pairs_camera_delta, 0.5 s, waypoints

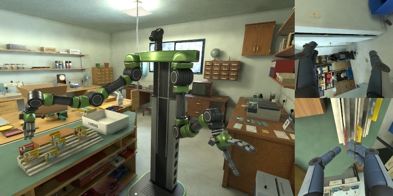R -702 224 899, -7 100 -2, 82 4 -57, 13, tips 0 -16 145, 12 14 147, -12 14 146. L 395 264 638, 30 50 -81, -11 86 49, 126, tips 0 75 145, 12 -74 147, -12 -74 147. Base. Camera 587, 1 -98 -22

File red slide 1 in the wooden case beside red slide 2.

R: position x=+1 y=-2 z=+1 rotation rx=-0.8 ry=+0.2 rz=-0.2 grip=+1 thumb thumb_x=+0 thumb_y=+0 thumb_z=+0 index index_x=+0 index_y=+0 index_z=+0 middle middle_x=+0 middle_y=+1 middle_z=+0 | L: position x=+0 y=-1 z=+1 rotation rx=+0.0 ry=+0.0 rz=+0.1 | base forward=+12 left=+1 turn_left=+0.0
